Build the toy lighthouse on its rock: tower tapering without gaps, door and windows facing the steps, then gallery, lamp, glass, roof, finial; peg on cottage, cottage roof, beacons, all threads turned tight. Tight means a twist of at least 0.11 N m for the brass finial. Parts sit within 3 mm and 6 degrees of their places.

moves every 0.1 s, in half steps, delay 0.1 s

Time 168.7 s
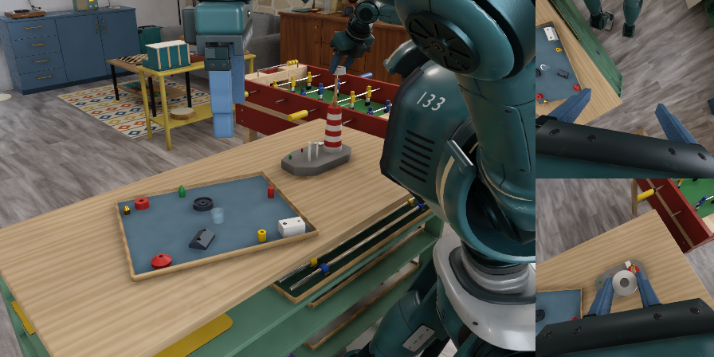C527 R550582588472584548587500550038e631547527 L488547380499600500494500400110e531506320

hold
R500500500500500498500
R500500500
hold
R498500504
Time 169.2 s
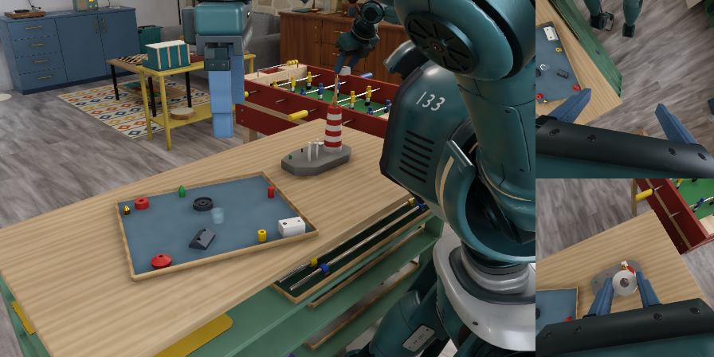C527 R553583589473584547586500551038e632547526 L488547380499600500494500400110e531506320

R490500519
R482500534
R480502536
R484502528500502500500
R492506515
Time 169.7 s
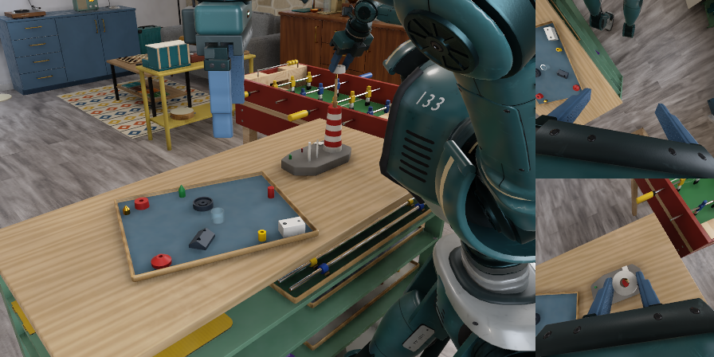C527 R549583595473584547586500551038e629547529 L488547380499600500494500400110e531506320

R498516504
R500540500
R500564500
R500584500
R500588498500500502500e504520500
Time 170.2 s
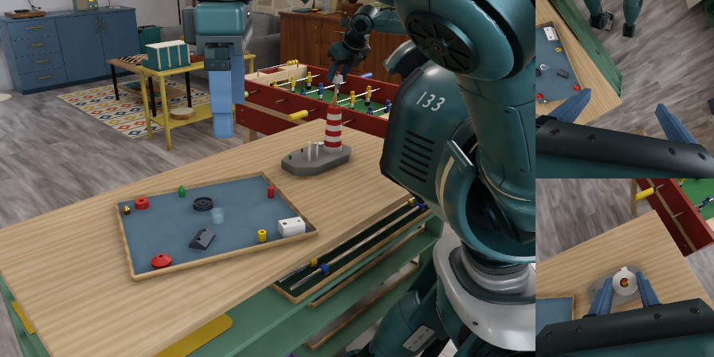C527 R549593597473584547587499550038e627548531 L488547380499600500494500400110e531506320

R500574498e502520502
R500556498e498512504
R500544500e498508504
R500534500
R500520500
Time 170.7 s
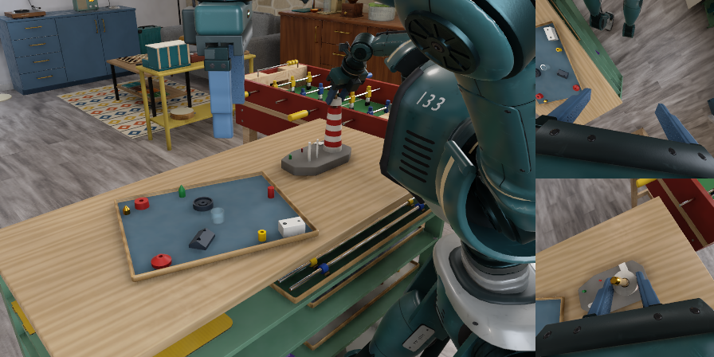C527 R549610596473584547587500550038e627552531 L488547380499600500494500400110e531506320

R500508500
hold
hold
R500504500498500498510
hold
hold
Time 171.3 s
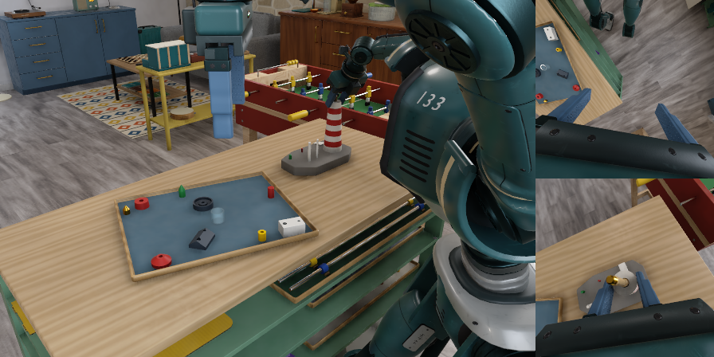C527 R549611597472583548587500550039e627552531 L488547380499600500494500400110e531506320

hold
R502494496
R508472485
R514446469
R508428453500496500500e528486471
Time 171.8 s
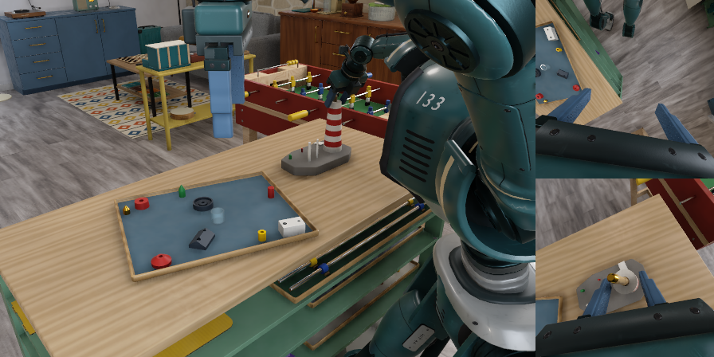C527 R549609595473584547587500550048e628551531 L488547380499600500494500400110e531506320

R489424442502492502503
R450440444502488502500
R418464446502484500500
R398480447502482500500e454502545
R396486447504480502500e444508548
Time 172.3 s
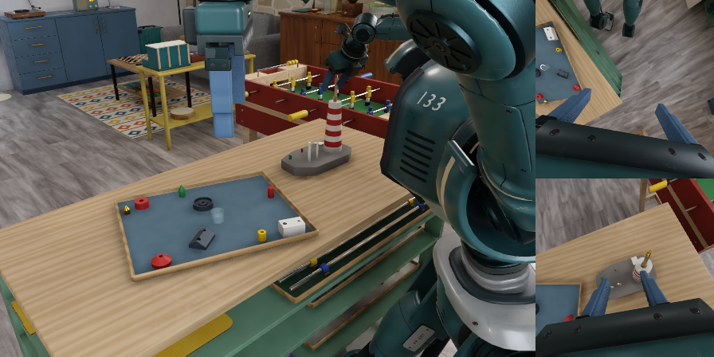C527 R542593582468583546582500557051e629548529 L488547380499600500494500400110e531506320

R396492447503480504500e440510547
R396500447503480504500e434508546
R395508449503480504500e426512545
R398516447503480504500e425516541
R400524448503480504500
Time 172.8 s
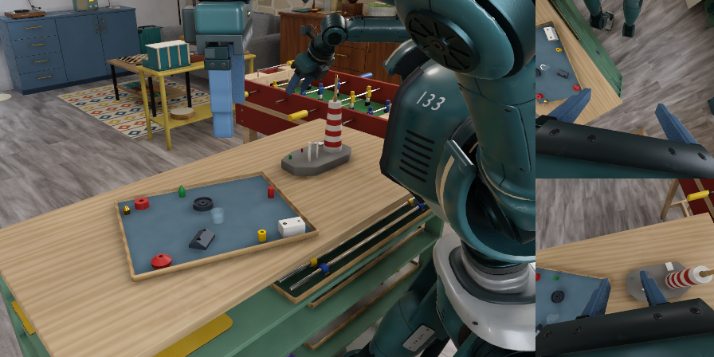C527 R514592568458581542571500570051e613550541 L488547380499600500494500400110e531506320

R400530448502480502500
R401534450502480504500
R403542450502480504500
R405546450503480504500
R405546450503482504500
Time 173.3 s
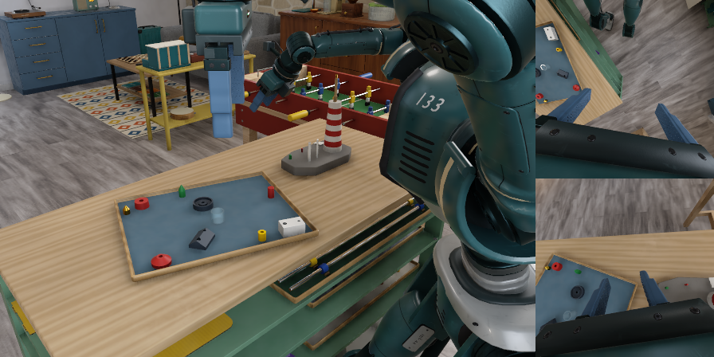C527 R488600554449579535557500582051e590556549 L488547380499600500494500400110e532506320

R407546451502482504500
R407546451502480504500
R407548451502480504500
R405548450502482504500e415532488
R407548451502482504500
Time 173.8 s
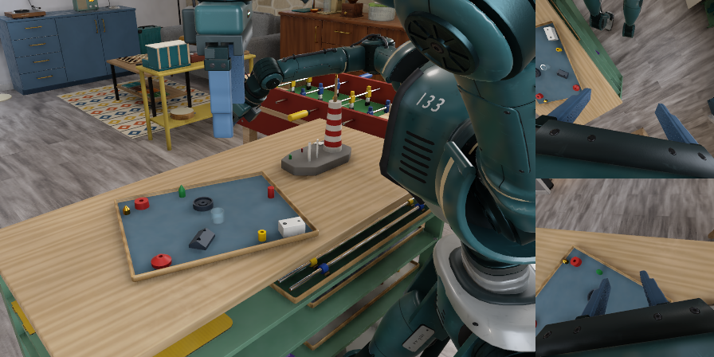C527 R464613541441576528543500590051e567565550 L488547380499600500494500400110e532506320

R405544450502480504500
R407548449502480504500
R407546451501480506500
R407548451501480506500
R407548453502482504500
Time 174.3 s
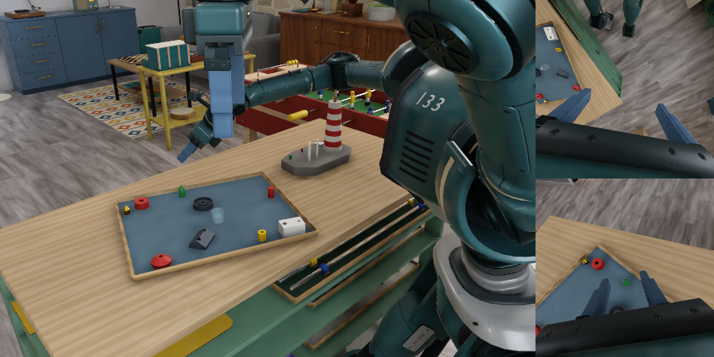C527 R439625527435574518527500596051e546574543 L488547380499600500494500400110e531506320

R409552451502482504500
R415554453502482504500
R432548464500484504500
R449536474500488504500
R473520489
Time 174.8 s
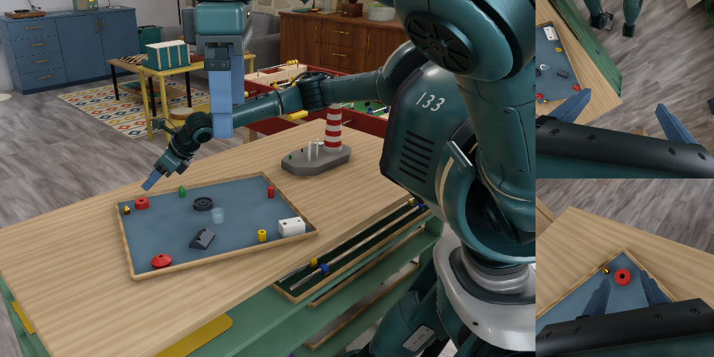C527 R417638514431572507511500599051e527583529 L488547380499600500494500400110e531506320

hold
hold
hold
hold
R489524505
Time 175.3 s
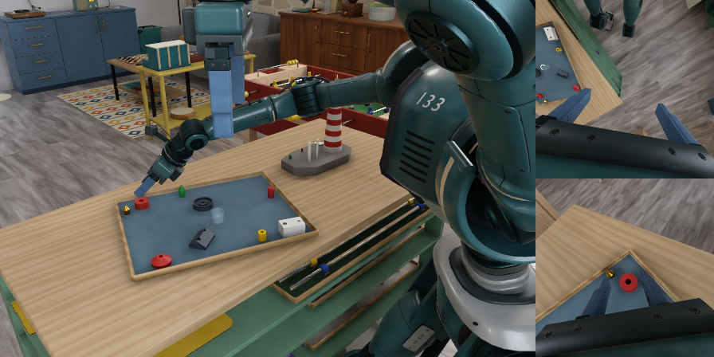C527 R414641513429571506508500600051e525584525 L488547380499600500494500400110e531506320

R481546506
R483558504
R492548501
R500528500
R502510500
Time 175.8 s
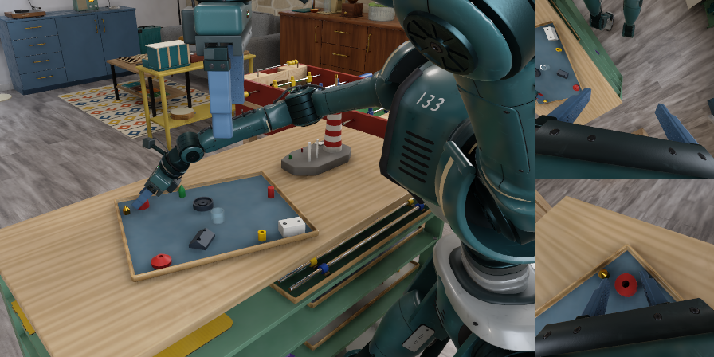C527 R411651514430571506509500600051e521589519 L488547380499600500494500400110e531506320

hold
R500500500500498500460
R500500500500498500460
R500500502500500500460
R500500500500500500460
